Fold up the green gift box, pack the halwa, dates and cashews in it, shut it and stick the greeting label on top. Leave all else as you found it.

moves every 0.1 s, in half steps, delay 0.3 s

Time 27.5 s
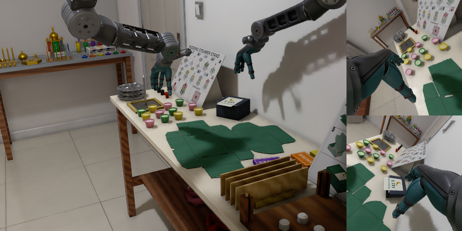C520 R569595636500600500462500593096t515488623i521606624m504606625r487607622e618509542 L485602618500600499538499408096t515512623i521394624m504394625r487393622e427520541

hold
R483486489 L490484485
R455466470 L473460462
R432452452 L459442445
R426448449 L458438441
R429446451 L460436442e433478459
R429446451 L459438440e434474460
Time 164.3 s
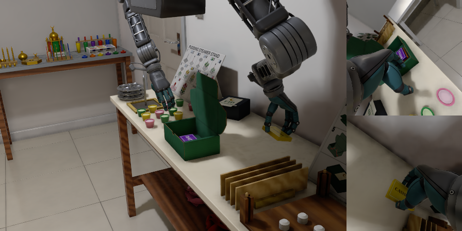C520 R578623549479597487593524529053t515508624i521576626m504577625r488573622e559534463 L481619625516597516465490593065t515493625i521413625m504413626r487412622e447509704

R391500469506498486500
R391500469508498485500e453494480
R392500471508496485500e453496484
R389500475506494486500e451500489
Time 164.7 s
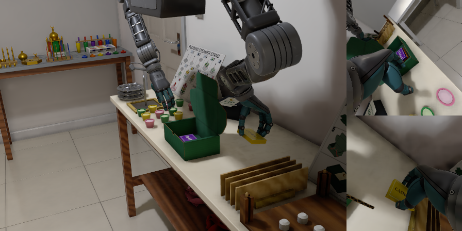C520 R559623546486598489594516531053t515508624i521576626m504577625r488573622e550535459 L481619625516597516465490593065t515493625i521413625m504413626r487412622e447509704

R390502484503490489500e452508496
R390506493503484492500
R407506522503484496500
R431506559503490496500
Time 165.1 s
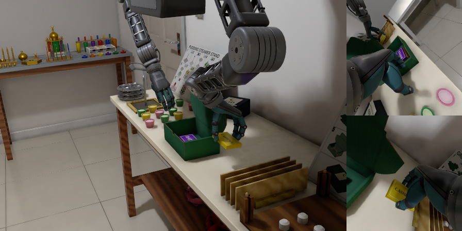C520 R536623540497600493594505534053t515508624i521575626m504577625r488573622e540535455 L481619625516597516465490593065t515493625i521413625m504413626r487412622e447509704

R457504590
R467502605502502499500e454566572
R475502606501506502500e457562581
R478502609501506502500e455558587
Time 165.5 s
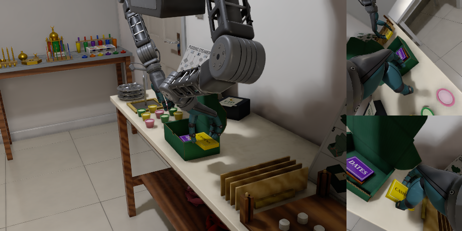C520 R516624546503600495590499543053t515508624i521575626m504577625r488573622e530540459 L481619625516597516465490593065t515493625i521413625m504413626r487412622e447509704

R476502610501506502500t501513500r500498500e455550590
R476502608502506499500e455544594
R481516589502506499500e464532582
R488538558502506499500e478522561
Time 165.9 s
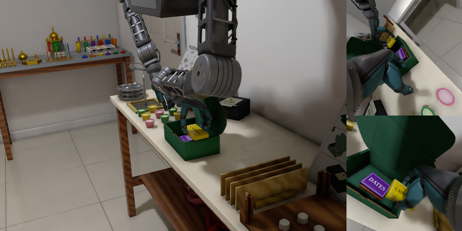C520 R511624566502600496592500540053t515508624i521575626m504577625r488573622e520553475 L481619625516597517465490593065t515493625i521413625m504413626r487412622e447509704

R496556527501504502500
R500560509
R501552502
R500538500
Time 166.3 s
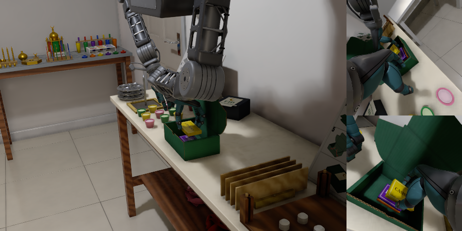C520 R507630585503600497594499535053t516508625i521575626m504576625r488573622e512560492 L481619625516597517465490593065t515493625i521413625m504413626r487412622e447509704

R500522500
hold
hold
Rt499513499i499494499m501497499
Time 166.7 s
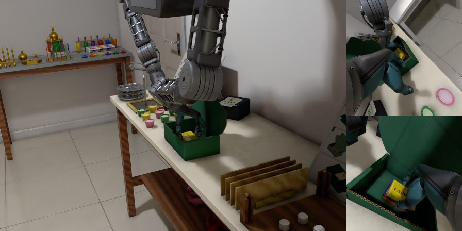C520 R507639585502600497594499535053t516508625i521575626m504576625r487572621e512562496 L481619625516597516465490593065t515493625i521413625m504413626r487412622e447509704

R498506496t500506500i500497500m500499500
R498502496t500499500i500501500m500501500r500501500
Rt500498500i500502500m500502500r500503500
R499500498t500496500i500504500m500504500r500505500
R499492498500500500500t500490500i500516500m500513501r500514501
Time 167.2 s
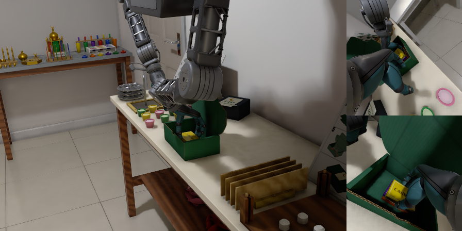C520 R507639585503600497594499535053t516507625i521575625m504576625r487572621e512562496 L481619625516597516465490593065t515493625i521413625m504413626r487412622e447509704

R501478497t499492500m500514500r500516501
R499450498t499498500i500511500r500515500
R499430498t499504500i500502500r500508500e503494480
R499434498499490498500m500501500r500503500
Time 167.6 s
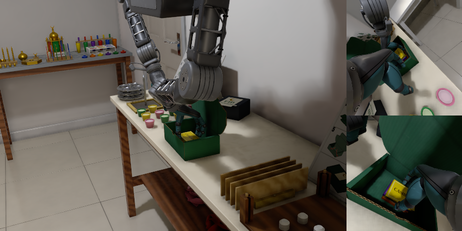C520 R507638585502600497594499535064t516502625i521581626m504581625r487578621e512562496 L481619625516597516465490593065t515493625i521413625m504413626r487412622e447509704

R500454500496480497500
R501472497495470496500
R500484496494464494500
R501490493494462494500
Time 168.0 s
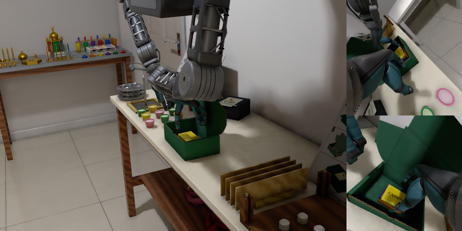C520 R506627585503600497593499537075t515501625i521591626m504592625r487592622e512561492 L481619625516597516465490593065t515493625i521413625m504413626r487412622e447509704

R500492491494464494500
R501492488494464494500
R501492486494462494500
R503492485494462494500e547492478
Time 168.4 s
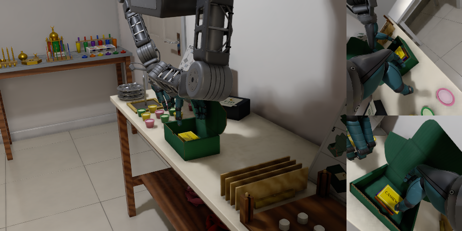C520 R507623584507600494583497555075t515502625i521591626m504592625r487592622e518560488 L481619625516597516465490593065t515493625i521413625m504413626r487412622e447509704

R504492482496462493500
R504494482496464493500
R504494478494464494500
R503494476494464494500
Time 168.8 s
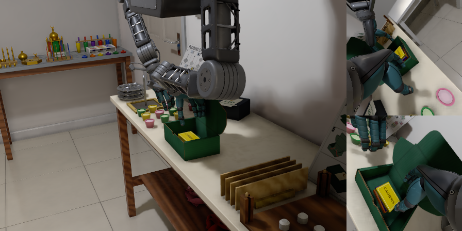C520 R507621582513599493565497576075t515502625i521591626m504592625r487592622e526558484 L481619625516597516465490593065t515493625i521413625m504413626r487412622e447509704

R505494475494462494500
R506496472494462494500
R507496471494464494500
R506496469494464494500e547474478
